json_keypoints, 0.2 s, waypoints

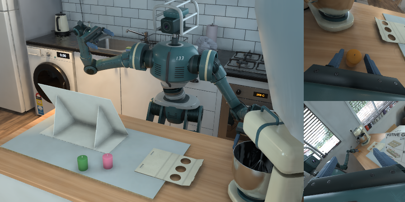R 323 -303 443, 39 92 -11, 81 -39 -43, 110. L 491 475 53, 80 -17 -58, -21 -98 -1, 62. Base. Camera 1805 515 869, -85 -31 -42, -35 94 1
{"right": {"points": [276.2, -413.0, 455.7, 269.9, -277.6, 471.3, 375.3, -328.6, 414.8]}, "left": {"points": [395.1, 495.0, 123.1, 481.8, 434.8, 53.0, 499.3, 514.5, 53.7]}, "base": [0.0, 0.0, 0.000]}

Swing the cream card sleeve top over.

{"right": {"points": [276.1, -413.0, 455.5, 269.8, -277.5, 471.1, 375.2, -328.5, 414.6]}, "left": {"points": [389.7, 495.9, 136.0, 476.2, 435.9, 65.4, 493.8, 515.7, 66.4]}, "base": [-0.1, 0.1, 0.000]}
